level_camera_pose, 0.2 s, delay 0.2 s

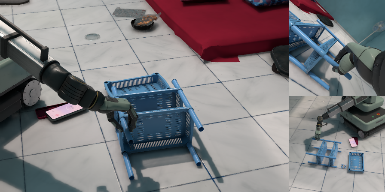R -70 826 1191, 27 96 -1, 90 -25 34, 13, tips 15 31 124, 21 60 125, 4 58 125, -12 55 122. Camera 989, -1 51 86, 100 1 0
R483707548527596499590475534013t500500500i500500500m500500500r500500500

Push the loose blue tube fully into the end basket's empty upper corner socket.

R483707548527596499590475534000t499522492i500487495m500493497r501496498
